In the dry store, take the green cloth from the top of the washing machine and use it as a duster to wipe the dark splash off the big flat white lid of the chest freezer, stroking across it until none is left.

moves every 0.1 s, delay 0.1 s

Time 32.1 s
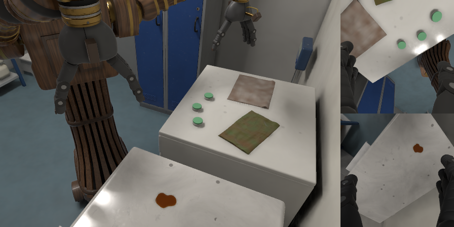C539 R465570350500600500592500539126t500425645i523574647m500574647r477574647e407541406 L557590462500600500408500461126t500576645i523426647m500426647r477426647e537557542

hold
R500497500e500499501 L500497500
R500492500e500492500 L500492500e500492500
R500485500e500485500 L500485500e500487500
R499479501e500482499 L499479501e500480500
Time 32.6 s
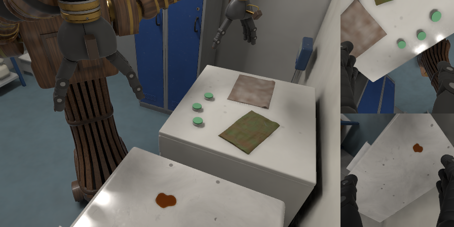C539 R465567350500600500592500539126t500425645i523574647m500574647r477574647e407539406 L557587462500600500408500461126t500576645i523426647m500426647r477426647e537555542

R499474501e500482499 L499474501e496469501
R500473500e500480499 L499473500e496467501
R500475499e500478500 L499475500e498473500
R500477499e500478500 L500478500e500478500
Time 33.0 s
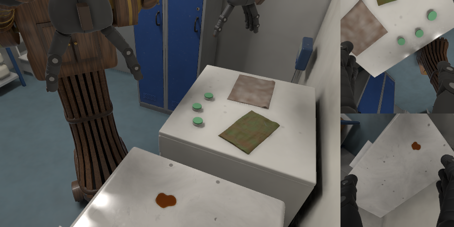C539 R465556350501600499592500539126t500425645i523574647m500574647r477574647e407531405 L557576462500600500408500461126t500576645i523426647m500426647r477426647e536542542

R501478500e500478500 L501479500e500479500
R501479500e500479500 L500480500e501481500
R500478500e500479500 L499478500e500480500
R500478500e500478500 L499478500e500479500
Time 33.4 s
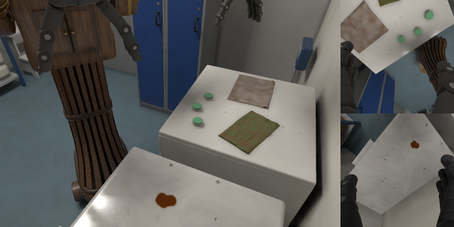C539 R465547350500600500592500539126t500425645i523574647m500574647r477574647e407521405 L557567462500600500408500461126t500576645i523426647m500426647r477426647e536533542

R500481500e501481499 L500481501e503487500
R500488500e500480502 L500488501e504496499
hold
hold
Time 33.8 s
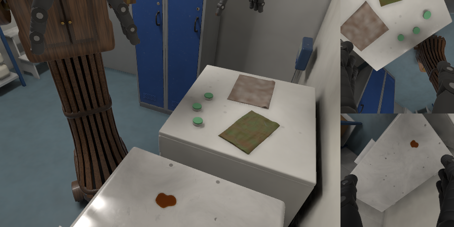C539 R465540350500600500592500539126t500425645i523574647m500574647r477574647e407511405 L557560462500600500408500461126t500576645i523426647m500426647r477426647e537527542

hold
hold
hold
Lr500498499
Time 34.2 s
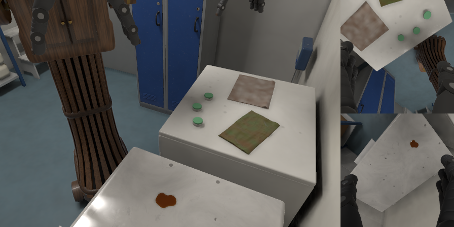C539 R465540350500600500592500539126t500425645i523574647m500574647r477574647e407511406 L557560462500600500408500461126t500576645i523426647m500426647r477426647e537527542

Lr500490495
Lr500486493
Lr500480489
Lr500484491
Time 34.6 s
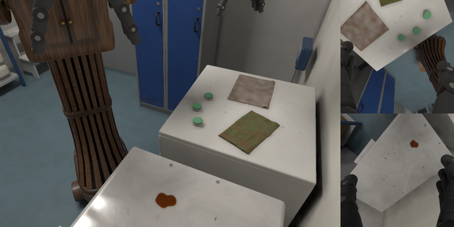C539 R466540350500600500592500539126t500425645i523574647m500574647r477574647e407511406 L557560462500600500408500461126t500576645i523426647m500426647r477416642e537527542

Lr500487491
Lr500491492
hold
Lt500499500i500501500m500501500
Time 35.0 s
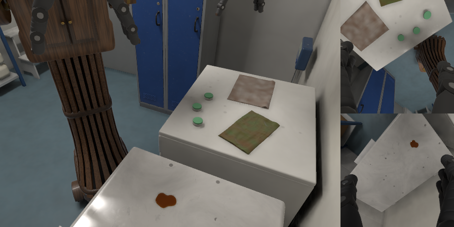C539 R465540350500600500592500539126t500425645i523574647m500574647r477574647e407511406 L557560462500600500408500461126t500576645i523426647m500426647r477401632e537527542

L500500499t500491500i500509500m500509500
L501501498499499499500t500488500i500512500m500512500
L503503496498498497500t500489500i500511500m500511500r500499500
L506506493497498496500t500491499i500511499m500511499
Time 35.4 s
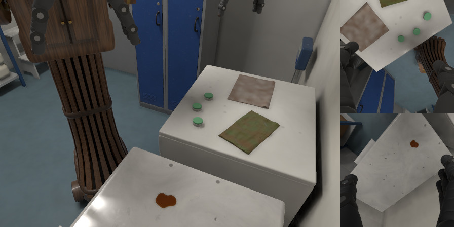C539 R465540350500600500592500539126t500425645i523574647m500574647r477574647e407511406 L558560461501600499408501460113t500567645i523436647m500436647r477398629e537527542

L508510489497497496500t500492500i500511500m500511500
L509514486496497495500t500493500i500511500m500511500
L510518485496496494500t500494500i500512500m500512500
L511521484495496494500t500493500i500512500m500512500
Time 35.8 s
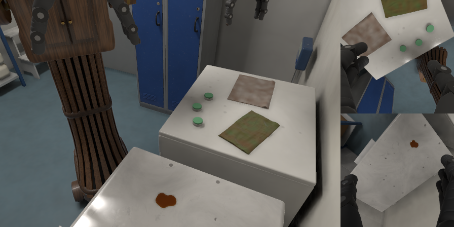C539 R465540350500600500592500539126t500425645i523574647m500574647r477574647e407511406 L562566456508599494411505456092t500558645i523448647m500448647r477397629e538530540

L512523483495496494500t500493500i500512500m500512500
L512526483495496495500t500492499i500511500m500511500
L511529484495497495500t500491499i500505500m500505500
L511532482495497495500t500490500i500504500m500504500e503523496
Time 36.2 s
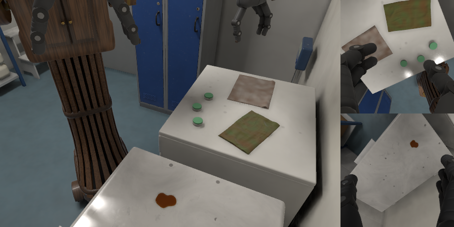C539 R465540350500600500592500539126t500425645i523574647m500574647r477574647e407511406 L567577449517598488414508450072t500551645i523462647m500462647r477397629e541537538

L512535482494497495500t500490500e503512496
L511538483494497495500t500490500e501509498
L510541483493497496500t500495499i500507499m500507499r500501501e501507498
L511544484492497496500t500497500i500501500m500501500r500501500e501510499
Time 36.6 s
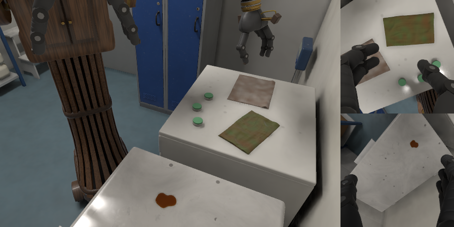C539 R465540350500600500592500539126t500425645i523574647m500574647r477574647e407511405 L572594441524595480417510445059t500541645i523464647m500464647r477397629e542545536

L511546486491497496500t500494499i500504499m500504499e500516500
L511546488491497496500t500498500i500497500m500497500r500499499e499532501
Re499496502 L510548490490498496500i500498500m500498500r500496496e495546503
L508552491489498496500r500496496
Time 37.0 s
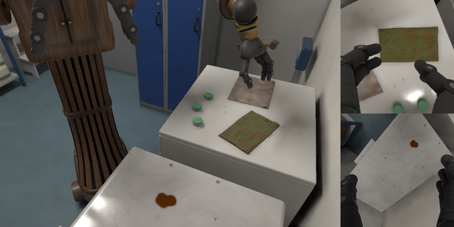C539 R465540350500600500592500539126t500425645i523574647m500574647r477574647e408512405 L577615435530590469420506440053t500537644i523466646m500466646r477401632e542554536

L507551494489498496500
L504544497491498496500r500496497
L502533498493498497500
L501521500495499498500
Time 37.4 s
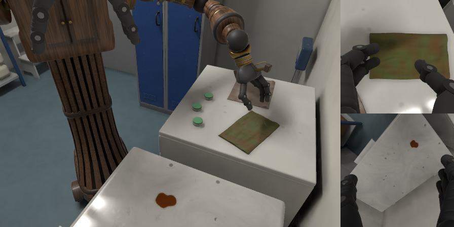C539 R466540350500600500592500539126t500425645i523574647m500574647r477574647e407511406 L580635432536583457422501437055t500537645i523465646m500465646r477399631e537574539

L500512501r500499499
hold
L500500500
hold
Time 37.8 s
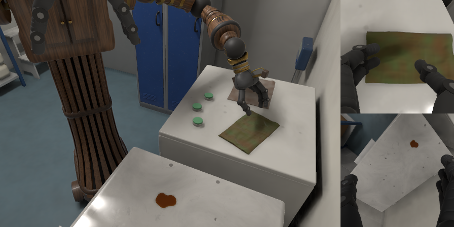C539 R465540350500600500592500539126t500425645i523574647m500574647r477574647e407510406 L580640432537581455422500437055t500537645i523465646m500465646r477397629e535579540

hold
L503505500
L506511500
L510520499499500500500
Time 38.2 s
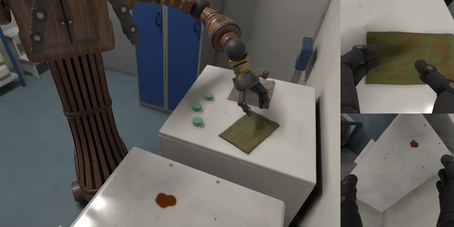C539 R465540350500600500592500539126t500425645i523574647m500574647r477574647e407510406 L581642432537581455422500437055t500537645i523465646m500465646r477397629e534581539

L513526499
L511525499
L508520499
L504514500
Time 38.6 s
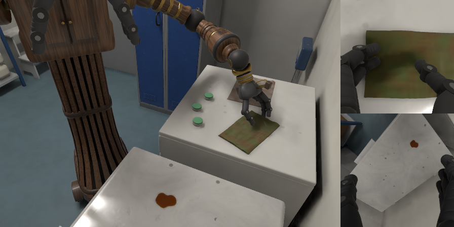C539 R466540350500600500592500539126t500425645i523574647m500574647r477574647e407510406 L586652431537581454422500437055t500537645i523465646m500465646r477397629e529594536

L501510500
L501508500
L501507500
hold
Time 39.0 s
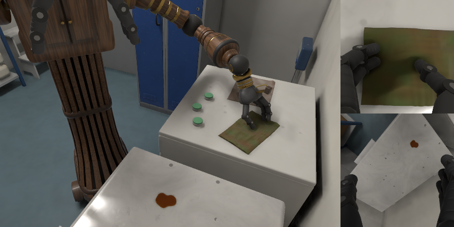C539 R465540350500600500592500539126t500425645i523574647m500574647r477574647e407510406 L587656431537581454422500437055t500537645i523465646m500465646r477397629e527599533

L500505501m500499501
hold
Lt500500501
Lt500496501i500504501m500503501
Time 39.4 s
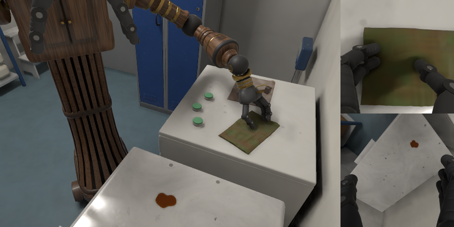C539 R465540350500600500592500539126t500425645i523574647m500574647r477574647e407510406 L587656431537580454422500437055t500537644i523465646m500465646r477397629e526599533

L500504501i500505500m500505500
L500502500t500495500
Lt500495500i500505500m500505500
Lt500494500i500505500m500505500
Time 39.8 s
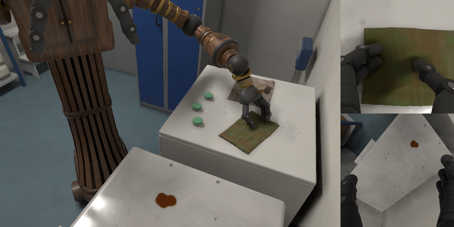C539 R465540350500600500592500539126t500425645i523574647m500574647r477574647e407510406 L587656431537580454422499437050t500536645i523469646m500468646r477397629e527599533

Li500505500m500505500
Lt500494500i500505500m500505500
Lt500494500i500505500m500505500
Li500505500m500505500
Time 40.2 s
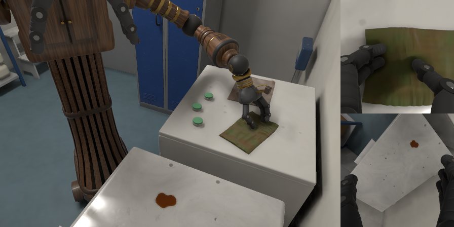C539 R465540350500600500592500539126t500425645i523574647m500574647r477574647e407510406 L587656431537580453422499437043t500533645i523475647m500473646r477397629e527599533

Lt500494499i500505500m500505500
Lt500494499i500505500m500505500
Lt500494499i500505500m500505500
Lt500494500i500505500m500505500
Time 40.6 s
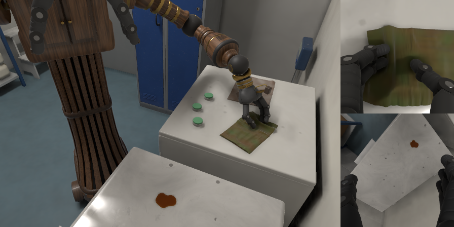C539 R465540350500600500592500539126t500425645i523574647m500574647r477574647e407510406 L587656430537580453422499437034t500530645i523480647m500478646r477397629e527599533

Li500505500m500505500
Lt500495500i500505500m500505500
Lt500494500i500505500m500505500
Li500505500m500505500
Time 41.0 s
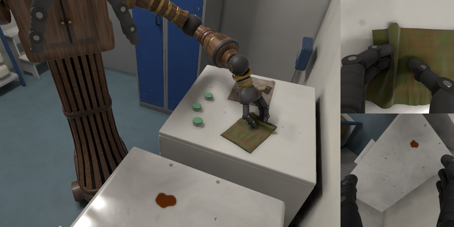C539 R465540350500600500592500539126t500425645i523574647m500574647r477574647e407510406 L587656430537580453422499437026t500527645i523486647m500483647r477397629e527599533

Lt500494499i500505500m500505500
Lt500494499i500505500m500505500
Lt500493499i500505500m500505500
Li500505500m500505500
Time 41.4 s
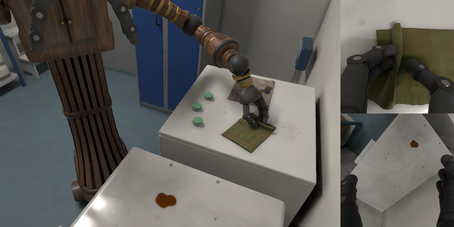C539 R465540350500600500592500539126t500425645i523574647m500574647r477574647e407510406 L587656430537580453422499437017t500524645i523491647m500489647r477397629e527599533

Li500505500m500505500
Lt500495500i500505500m500505500
Lt500495500i500505500m500505500
Lt500495500m500506500
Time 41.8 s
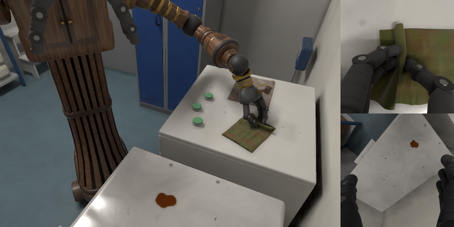C539 R465540350500600500592500539126t500425645i523574647m500574647r477574647e407510406 L587656430537580453422499437009t500520645i523497647m500494647r477397629e527599533

Lt500494500m500506500
L501502501t500494500
L501498501t500494499
L500493501t500493499
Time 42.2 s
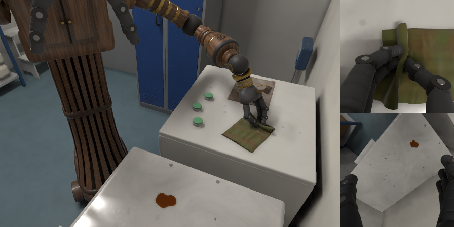C539 R465540350500600500592500539126t500425645i523574647m500574647r477574647e407510406 L587656431537581454422499437002t500517646i523499647m500497648r477397629e527599533

L499486499t500492499
L497482498t500495499
L492477494t500489495i500508496m500511494r500503502
L488472489t500479490i500515492m500519490r500506505
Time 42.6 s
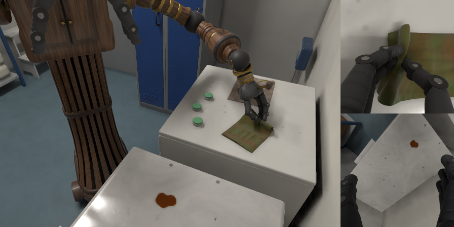C539 R465540350500600500592500539126t500425645i523574647m500574647r477574647e407510406 L586650430537581454422500437001t500515646i523500647m500496649r477397629e529595534

L483466484t500472484i500519488m500525485r500506505
L480461481t500473485i500514491m500525486r500506505
L479459480i500507496r500506505
L479460480t500476486i500501500r500507505
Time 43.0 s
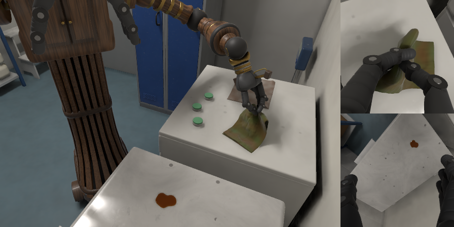C539 R466540350500600500592500539126t500425645i523574647m500574647r477574647e407510406 L578634423537581454422500437000t500511644i523518636m500493649r477404635e531592532

L480463482r500507504
L482467484r500507504
L488476489t500481489r500507504
L493486493r500507504
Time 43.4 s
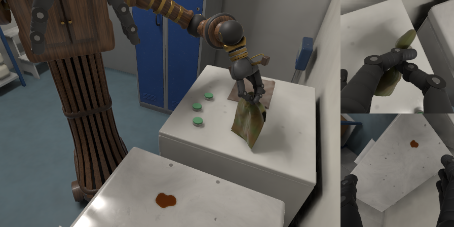C539 R465540350500600500592500539126t500425645i523574647m500574647r477574647e407510406 L570618415537581454422500437000t500506642i523518637m500491650r477412640e532596523

L496494497r500507504
L499498499r500507503
hold
hold
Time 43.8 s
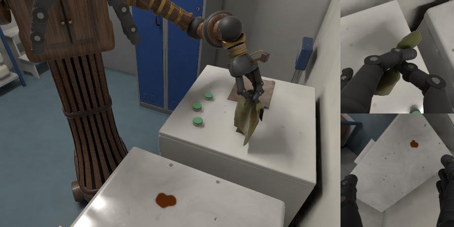C539 R465540350500600500592500539126t500425645i523574647m500574647r477574647e407510406 L568616414537581454422500437000t500506642i523518637m500491650r477420644e531597520

Lr500501501
hold
hold
hold
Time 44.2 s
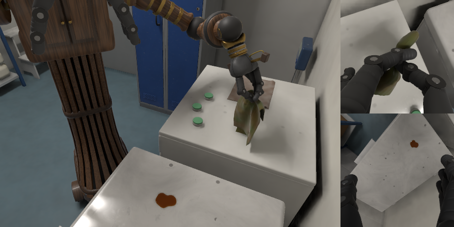C539 R465540350500600500592500539126t500425645i523574647m500574647r477574647e407510406 L569616414537581454422500437000t500506642i523518637m500491650r477422645e531598520

hold
hold
hold
hold
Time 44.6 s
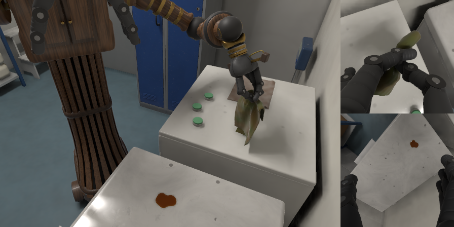C539 R465540350500600500592500539126t500425645i523574647m500574647r477574647e407510406 L569616414537581454422500437000t500506642i523518637m500491650r477422645e531597520

L498499495500502500500t500485491i500498501m500528485
L495499488500505500500t500489495i500495504m500524488r500501500
L492499477500509500500t500492497i500493505m500522490
L488498466499513500500t500494498i500493505m500520491
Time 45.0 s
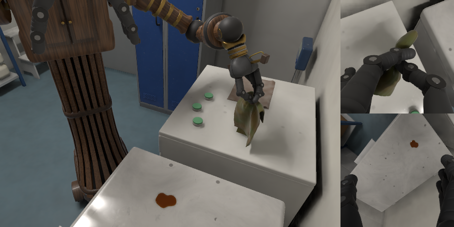C539 R465540350500600500592500539126t500425645i523574647m500574647r477574647e407510406 L567616410534581452419500441000t500506642i523515639m500491650r477423645e530600517

L485497459499516500500t500496498i500494503m500518492
L484497456498517499500t500497499i500495502
L484497455498517499500t500498499m500517493r500499500
L484496455499518500500i500497501m500516493
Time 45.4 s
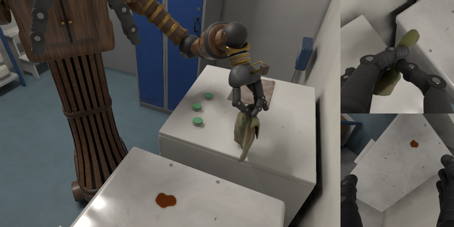C539 R465540349500600500592500539126t500425645i523574647m500574647r477574647e407510406 L560615391522580444407499463000t500507642i523508643m500491650r477423645e523609498

L484496455499518500500t500498499i500498501
L484497455498518500500m500515493
L485497454498518500500t500498500
L485497454498517500500m500514494
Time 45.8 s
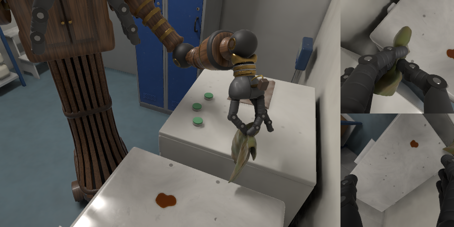C539 R465540350500600500592500539126t500425645i523574647m500574647r477574647e407510406 L553614371505579439400498490000t500508642i523506643m500492650r477422645e515609476

L484497455498517499500t500498500i500499501
L484497456499518499500
L485497457499517500500
L484497459498517500500
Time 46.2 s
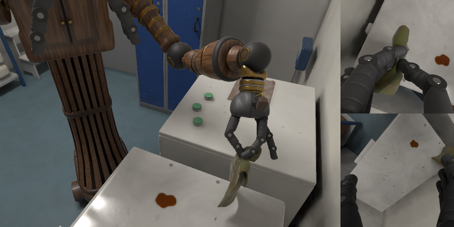C539 R465540350500600500592500539126t500425645i523574647m500574647r477574647e407510406 L545613350488578438402498518000t500508643i523505644m500492650r477422645e510600456

L479499468498517500500
L473502480498517499500t500498499
L467507495499517499500
L462510507499517500500
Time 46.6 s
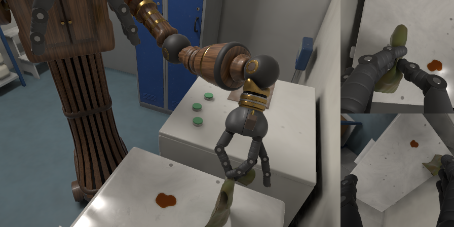C539 R465540349500600500592500539126t500425645i523574647m500574647r477574647e407510406 L534614338472576442410500543000t500509643i523505644m500492650r477422645e506587443

L463513512499513500500
L466516513499508500500
L467520513
L468523512
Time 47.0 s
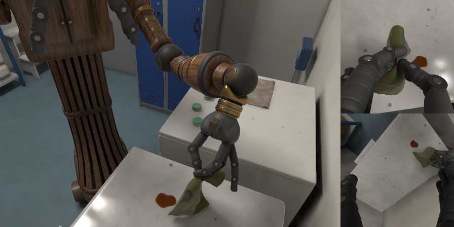C539 R465540350500600500592500539126t500425645i523574647m500574647r477574647e407510406 L518620343462576446419501558000t500509643i523505644m500493650r477422645e500597446

L468525512
L468525512
L468525512
L468525511
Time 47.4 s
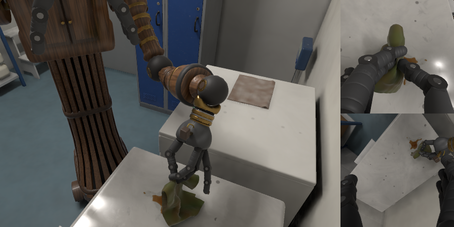C539 R465540350500600500592500539126t500425645i523574647m500574647r477574647e407511406 L503631349462576446418501558000t500509643i523505644m500493650r477422645e491611453

L468525511500501501500
L469525512
L469524512
L470522511
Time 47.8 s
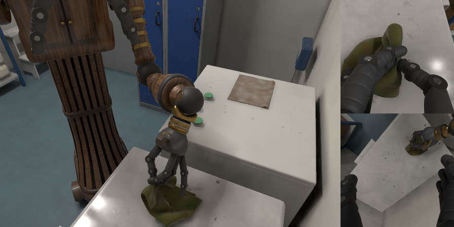C539 R465540350500600500592500539126t500425645i523574647m500574647r477574647e407511406 L489643354462575447419500558000t500509643i523505644m500493650r477422645e480621460

L475517509
L481511507
L485506505
L487503505
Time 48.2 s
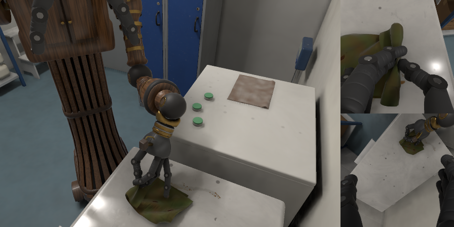C539 R465540350500600500592500539126t500425645i523574647m500574647r477574647e407510406 L479650358461575447419500559000t500509643i523505644m500493650r477422645e470627465

L487502505
L488501505
L488499505
L487498505
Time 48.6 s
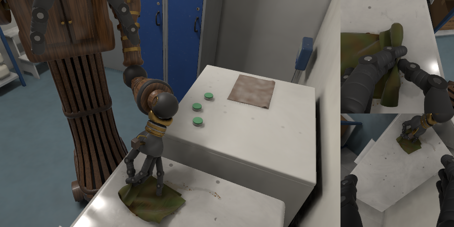C539 R465540350500600500592500539126t500425645i523574647m500574647r477574647e407510406 L474650360462575447419500559000t500509643i523505644m500493650r477422645e465628468

L491492503
L495485501
L499479500
L503477499
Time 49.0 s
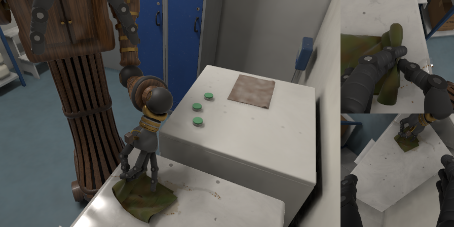C539 R465540350500600500592500539126t500425645i523574647m500574647r477574647e407510406 L470646361461575447419500559000t500509643i523505644m500493650r477422645e461629468

L505476499
L505476499
L504479498
L503484499
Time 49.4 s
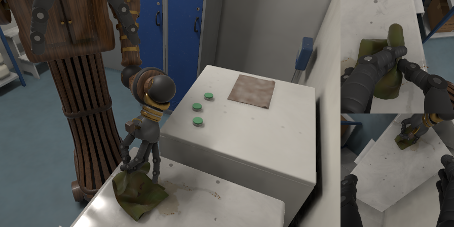C539 R465540350500600500592500539126t500425645i523574647m500574647r477574647e407510406 L472635361461575447419500559000t500509643i523505644m500493650r477422645e463627464

L501491500
L500497500
hold
hold
